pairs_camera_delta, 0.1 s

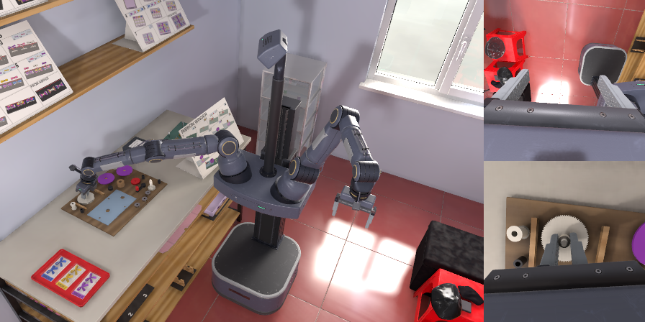R -783 169 1936, -37 65 67, 29 -61 74, 17. L 392 205 1393, -4 77 64, -89 -32 32, 110. Base. Camera 1441, 4 -77 -64

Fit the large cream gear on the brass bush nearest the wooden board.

R: position x=+1 y=-19 z=-15 grip=-8 | L: position x=+0 y=+0 z=+0 | base forward=+0 left=+0 turn_left=+0.0
